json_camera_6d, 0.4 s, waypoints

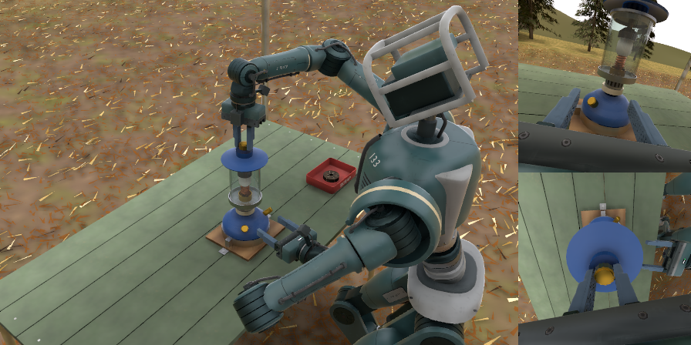R -42 -80 1351, -1 84 55, 89 26 -38, 27. L 34 151 1361, -69 -41 60, 72 -38 57, 70. Base. Camera 1015, 0 -83 -56
{"right": {"position": [-0.042, -0.080, 1.351], "rotation": [0.460, -0.485, 0.744, 0.888, 0.256, -0.382], "gripper": 0.027}, "left": {"position": [0.034, 0.151, 1.361], "rotation": [0.004, -0.829, -0.559, 0.724, -0.383, 0.573], "gripper": 0.070}, "base": [0.000, 0.000, 0.000]}

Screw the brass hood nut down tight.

{"right": {"position": [-0.041, -0.080, 1.353], "rotation": [0.982, -0.104, 0.156, 0.188, 0.540, -0.820], "gripper": 0.000}, "left": {"position": [0.034, 0.151, 1.361], "rotation": [0.004, -0.831, -0.557, 0.729, -0.379, 0.570], "gripper": 0.070}, "base": [0.000, 0.000, 0.000]}
